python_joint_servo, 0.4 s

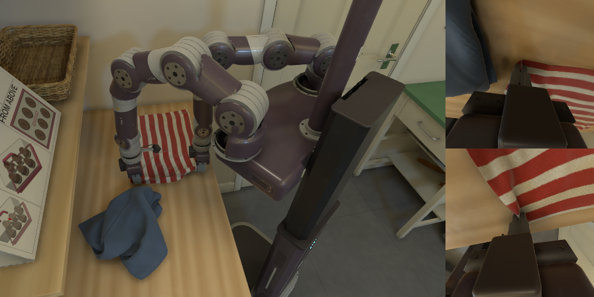R joints -52 83 -4 101 3 -1 -4, 281 92 854, 1 1 -100, 79 -61 0, 3. L joints 18 63 38 72 1 8 41, 404 302 854, 0 0 -100, 87 -49 0, 3. Torso joints 909. Base. Camera -249 636 1755, 43 -55 -72, -73 -67 7
right.servo_j([-0.904, 1.444, -0.063, 1.767, 0.051, -0.020, -0.061])
right.gripper.move(0.003)
left.servo_j([0.318, 1.095, 0.662, 1.249, 0.018, 0.135, 0.718])
left.gripper.move(0.003)
torso.move(0.909)
base.move(0.000, 0.000, 0.000)

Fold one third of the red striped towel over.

right.servo_j([-0.900, 1.412, -0.058, 1.797, 0.035, -0.023, -0.065])
left.servo_j([0.314, 1.064, 0.667, 1.272, 0.023, 0.140, 0.711])
